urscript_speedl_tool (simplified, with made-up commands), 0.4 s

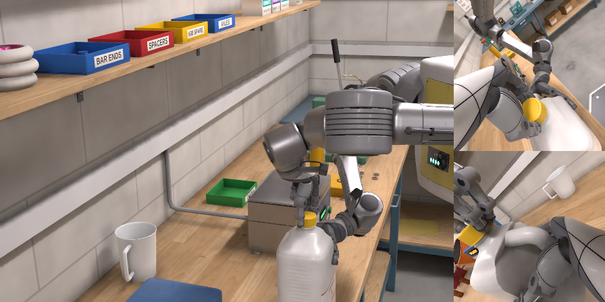R 172 693 1299, -33 27 -91, -91 15 38, 104, tips 8 -13 131, 25 119 132, 7 116 134, -11 120 128. L 165 582 1293, -1 100 0, -42 0 -91, 39, tips 14 -22 134, 26 -77 135, 7 -77 135, -11 -46 60. Camera 853, -1 31 95, 100 3 0

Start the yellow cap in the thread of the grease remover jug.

right: speedl(in_tool([0.000, 0.000, 0.000, 0.00, 0.00, 0.00]), a=5)
right: rq_move(10)
right: set_thumb([0.000, 0.000, 0.000])
right: set_index([0.000, 0.000, 0.000])
right: set_middle([0.000, 0.000, 0.000])
right: set_ring([0.000, 0.000, 0.000])
left: speedl(in_tool([0.001, -0.003, 0.001, 0.01, 0.00, 1.16]), a=5)
left: rq_move(196)
left: set_thumb([0.000, 0.000, 0.000])
left: set_index([0.000, 0.000, 0.000])
left: set_middle([0.000, 0.000, 0.000])
left: set_ring([0.000, 0.000, 0.000])
